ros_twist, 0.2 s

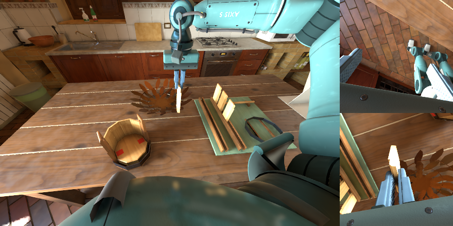R 457 -203 275, 0 -1 -100, 33 94 0, 8. L 341 429 379, 0 1 -100, 1 -100 -1, 110. Base. Head -21 45. Camera 105 -29 509, 66 -26 -70, -36 -93 0

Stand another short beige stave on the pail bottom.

right_twist: {linear: {x: -0.124, y: 0.240, z: -0.033}, angular: {x: 0.02, y: 0.00, z: -0.06}}
right_gripper: {position: 0.000}
left_twist: {linear: {x: 0.000, y: 0.000, z: 0.000}, angular: {x: 0.00, y: 0.00, z: 0.00}}
left_gripper: {position: 0.110}
cmd_vel: {linear: {x: 0.000, y: 0.000}, angular: {z: 0.00}}
head: {pan: 0.00, tilt: 0.00}
